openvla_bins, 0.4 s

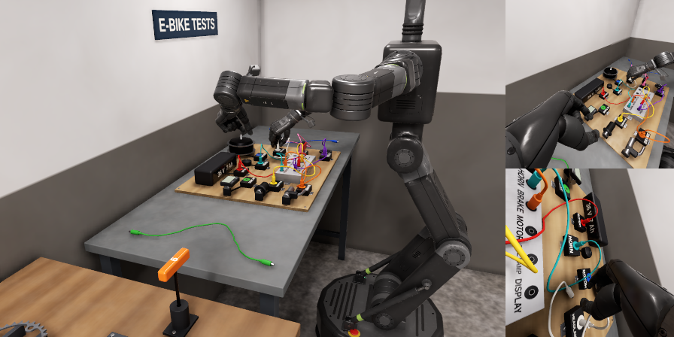R 111 -107 1747, -14 72 68, -92 15 -35, 10, tips 15 29 124, 15 65 125, 7 44 74, -10 40 66, -22 40 59. L -23 -118 1187, 47 63 62, 62 26 -74, 11, tips 15 -29 125, 15 -66 126, 6 -43 74, -10 -40 66, -22 -39 59. Base. Camera 1421, -2 -94 -35

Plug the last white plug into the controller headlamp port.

126 132 132 139 138 137 27 128 128 128 128 128 128 128 128 128 128 128 128 128 128 128 128 128 128 128 128 128 29 128 128 128 128 128 128 128 128 128 128 128 128 128 128 128 128 128 128
